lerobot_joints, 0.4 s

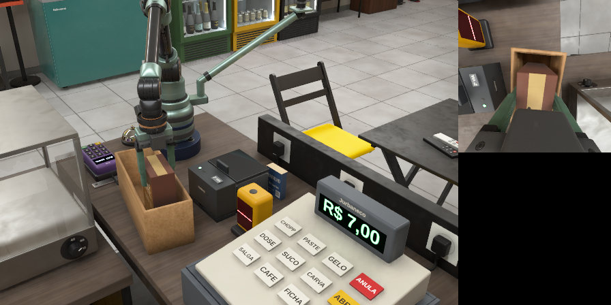R joints 20 23 98 60 -22, 408 -145 158, 0 0 -100, 5 -100 0, 59. Camera 1399 -333 791, -81 31 -49, 36 93 -1
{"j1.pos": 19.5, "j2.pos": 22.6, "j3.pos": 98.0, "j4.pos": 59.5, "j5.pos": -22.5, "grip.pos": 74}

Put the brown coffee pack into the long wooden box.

{"j1.pos": 19.5, "j2.pos": 25.5, "j3.pos": 99.6, "j4.pos": 55.0, "j5.pos": -22.5, "grip.pos": 61}
